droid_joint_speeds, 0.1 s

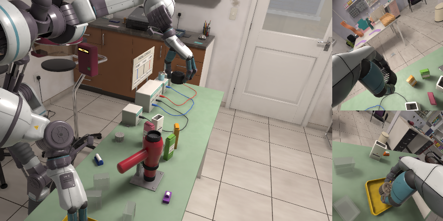R joints -24 107 20 121 41 -63 108, 600 -499 70, 0 0 -100, 73 -68 0, 34, tips 21 25 153, 30 81 155, 6 79 155. L joints 143 46 -111 119 70 -70 78, 696 115 327, 0 0 -100, -100 0 0, 49, tips 22 -23 153, 30 -91 154, 6 -93 154. Torso joints 456. Camera 938 -929 740, -22 85 -48, 94 31 11

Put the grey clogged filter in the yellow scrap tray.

[-0.24, 0.05, 0.01, -0.09, -0.18, 0.13, 0.18, 0.84, 0.000, 0.000, 0.000, 0.000, 0.000, 0.000, 0.000, 0.000, 0.000, 0.00, 0.01, 0.00, 0.01, 0.00, 0.00, 0.00, 0.71, 0.009, -0.009, 0.001, 0.000, 0.000, 0.000, -0.008, -0.006, 0.009, 0.000]
